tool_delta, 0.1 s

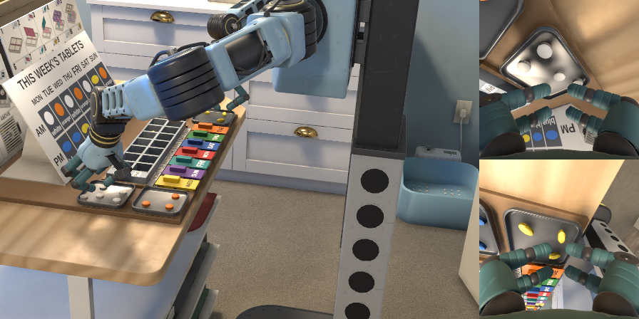R -18 680 1689, 2 96 -28, 100 0 7, 15, tips 19 -16 109, 19 16 109, -19 15 109, -19 -16 109. L -274 676 1268, -26 92 30, -75 0 -66, 19, tips 19 18 109, 19 -18 109, -19 -18 109, -19 17 109. Base. Camera 1492, 2 43 90, 100 -3 0

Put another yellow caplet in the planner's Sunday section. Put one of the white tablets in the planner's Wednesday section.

R504499512500500500501t500500500i500500500m500501499r500500500 L505500512500500500501t500500500i500499500m500499500r500501500 B500500500
